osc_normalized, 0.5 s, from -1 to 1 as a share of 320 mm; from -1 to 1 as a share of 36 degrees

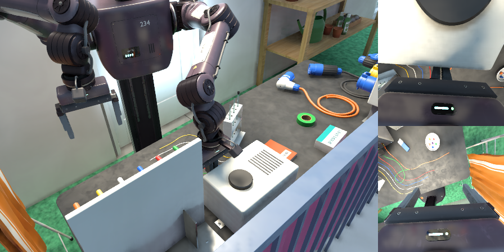R 508 -222 264, 0 0 -100, 0 -100 0, 110. L 620 50 61, 4 1 -100, 26 -96 0, 4. Base. Camera 1129 -203 705, -73 27 -63, 39 92 -6

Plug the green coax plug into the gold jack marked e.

[0.000, 0.000, 0.000, 0.000, 0.000, 0.000, -1.00, 0.019, 0.006, 0.002, 0.000, 0.000, 0.000, 0.99, 0.000, 0.000, 0.000]
